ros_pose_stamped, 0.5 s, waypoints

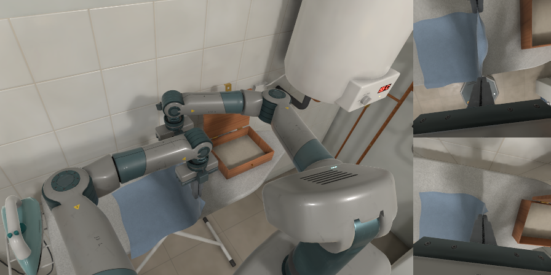R 642 -191 1003, -1 -5 -100, -17 -98 5, 2. L 458 -142 1003, -1 -6 -100, -17 -98 6, 3. Base. Camera 54 250 1827, 50 -51 -70, -65 -75 8
right_pose: {position: {x: 0.6415, y: -0.1913, z: 1.0026}, orientation: {x: 0.996, y: -0.085, z: -0.003, w: 0.026}}
right_gripper: {position: 0.0024}
left_pose: {position: {x: 0.4585, y: -0.1425, z: 1.0033}, orientation: {x: 0.996, y: -0.088, z: -0.002, w: 0.029}}
left_gripper: {position: 0.0025}
base: {forward: 0.0000, left: 0.0000, turn_left: 0.000}

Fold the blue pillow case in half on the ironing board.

right_pose: {position: {x: 0.6610, y: -0.0838, z: 1.0027}, orientation: {x: 0.991, y: -0.085, z: -0.010, w: 0.101}}
right_gripper: {position: 0.0000}
left_pose: {position: {x: 0.4803, y: -0.0242, z: 1.0040}, orientation: {x: 0.991, y: -0.087, z: -0.008, w: 0.100}}
left_gripper: {position: 0.0000}
base: {forward: -0.0002, left: 0.0000, turn_left: 0.000}
